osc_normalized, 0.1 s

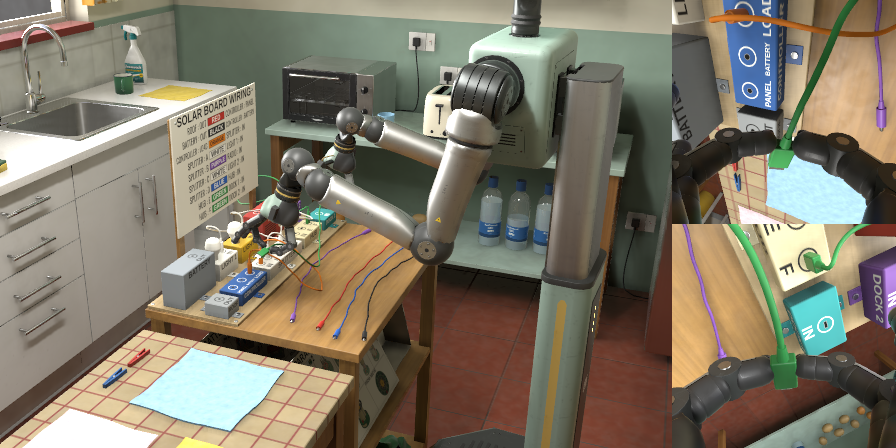R 607 -156 143, 26 -11 -96, 94 -19 28, 11, tips 0 -15 129, 23 78 145, 0 13 130, -23 89 140. L 559 299 147, 31 12 -94, -95 -3 -32, 10, tips 0 15 130, 23 -78 145, 0 -12 131, -23 -77 145. Base. Camera -393 1846 947, 41 -83 -37, -90 -45 1

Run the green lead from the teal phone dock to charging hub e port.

[-0.017, 0.004, 0.005, 0.054, -0.054, -0.066, 1.00, 0.000, 0.000, 0.000, 0.000, 0.000, 0.000, 0.000, 0.000, 0.000, 0.000, 0.000, 0.000, -0.017, -0.040, 0.002, -0.061, -0.043, 0.094, 1.00, 0.000, -0.006, 0.000, 0.000, 0.000, 0.000, 0.000, 0.006, 0.000, 0.000, 0.000, 0.000, 0.000, 0.000, 0.000]
